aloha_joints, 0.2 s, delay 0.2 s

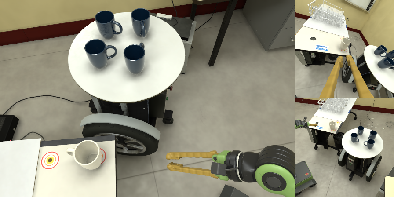R joints 4 -9 135 28 40 107, 589 39 964, 78 25 -58, 58 -64 50, 11. Torso joints 125. Camera 546 218 1608, 29 -41 -86, -83 -55 -1
[0.068, -0.157, 2.364, 0.483, 0.699, 1.873, 0.11, 0.125]

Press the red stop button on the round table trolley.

[0.134, 0.062, 2.577, 0.414, 0.729, 1.624, 0.00, 0.125]
